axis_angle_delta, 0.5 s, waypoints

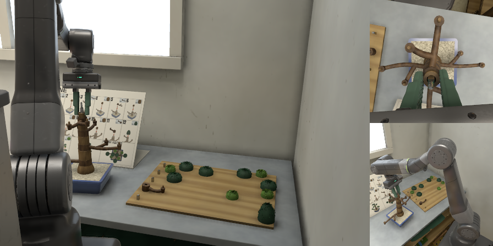R 535 81 258, -26 -2 -97, -7 100 0, 22. Base. Camera -518 -308 555, 95 5 -29, 6 -100 2

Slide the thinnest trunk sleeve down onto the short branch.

position: 0.0 0.0 -0.1; rotation: 0.70 -0.71 0.07 0.1; gripper: 3.2
base: 0.0 0.0 0.0
